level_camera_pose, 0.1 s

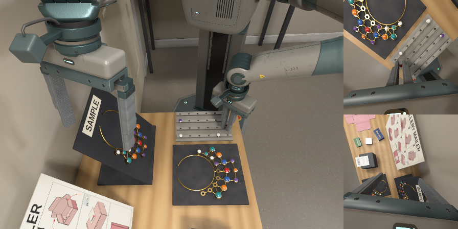R -159 345 237, -10 97 -23, -92 0 40, 128. L 163 661 459, 0 100 0, -74 0 67, 11. Base. Camera 697, -4 79 62, 100 5 0
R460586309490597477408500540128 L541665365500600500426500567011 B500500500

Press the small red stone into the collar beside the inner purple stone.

L538664356500600500426500567000
